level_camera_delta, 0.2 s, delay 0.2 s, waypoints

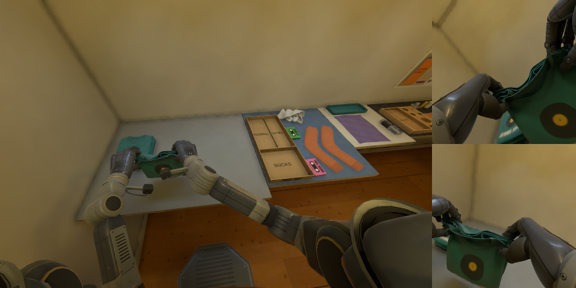R -172 485 361, -55 76 34, -11 -47 88, 5, tips 16 36 124, 21 57 126, 3 55 126, -13 50 122, -28 52 109. L -319 487 342, -12 75 65, 9 66 -74, 3, tips 16 -39 123, 21 -58 126, 4 -58 125, -13 -52 121, -27 -54 110. Base. Camera 741, 0 76 65, 100 0 0

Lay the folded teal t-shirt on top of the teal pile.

R478501486491499498495t500509497i500495499m500496498r500500499l500501500 L478501486477500497497t501487495i499511496m501503498r500499500l500499500 B500500500
